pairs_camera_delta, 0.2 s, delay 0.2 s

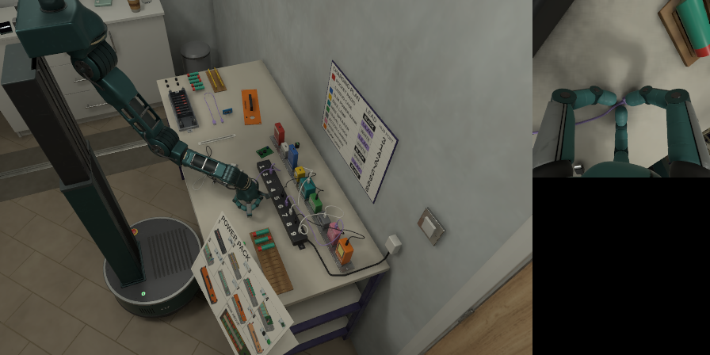R -71 139 1568, 1 76 65, -80 40 -45, 16, tips 0 -16 137, 14 8 136, -14 8 137. Base. Camera 1298, 1 -64 -77

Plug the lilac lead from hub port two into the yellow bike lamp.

position x=-5 y=+3 z=+3 rotation rx=+0.1 ry=-0.1 rz=+0.1 grip=+1 thumb thumb_x=+0 thumb_y=+0 thumb_z=+0 index index_x=+1 index_y=+1 index_z=+2 middle middle_x=+0 middle_y=+0 middle_z=+0 | base forward=+0 left=+0 turn_left=+0.0
